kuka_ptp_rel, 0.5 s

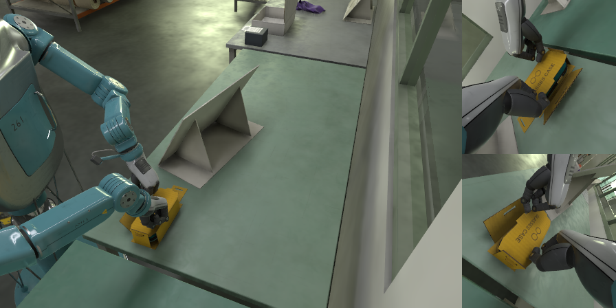R joints 65 51 -76 101 66 -55 -18, 496 -220 61, 8 -25 -97, 45 87 -19, 0, tips 34 63 105, 21 42 64, 5 41 64. L joints 55 2 -70 89 28 -83 37, 440 -77 53, -12 15 -98, -81 56 19, 0, tips 36 -63 104, 21 -42 64, 5 -40 64. Torso joints 320. Base. Camera 672 -751 799, 3 75 -66, 100 -3 1

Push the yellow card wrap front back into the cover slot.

R: PTP_REL {A1 -3.93, A2 2.22, A3 -0.55, A4 6.47, A5 -10.16, A6 -0.39, A7 14.17}
R: SET_thumb({thumb_x 1.0, thumb_y 1.9, thumb_z -2.6})
L: PTP_REL {A1 -4.39, A2 1.44, A3 -2.61, A4 10.15, A5 -4.49, A6 -9.45, A7 12.61}
L: SET_thumb({thumb_x -1.2, thumb_y -3.5, thumb_z -3.4})
